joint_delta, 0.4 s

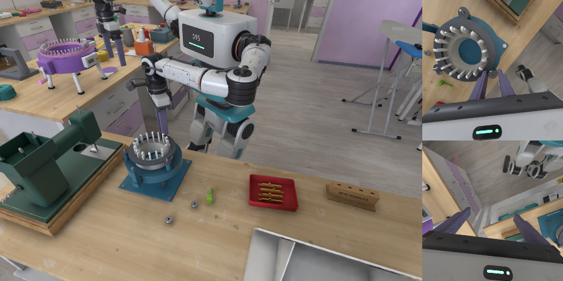R joints -16 126 25 114 -56 81 -146, 375 -333 303, 0 0 -100, 0 100 0, 128. L joints 89 35 -89 109 90 -91 -121, 419 119 163, 0 0 -100, -25 -97 0, 31. Torso joints 373. Base. Camera 744 759 685, -52 -57 -64, -75 66 2

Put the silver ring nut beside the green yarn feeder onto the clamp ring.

L505500505499507494498500 B500500500
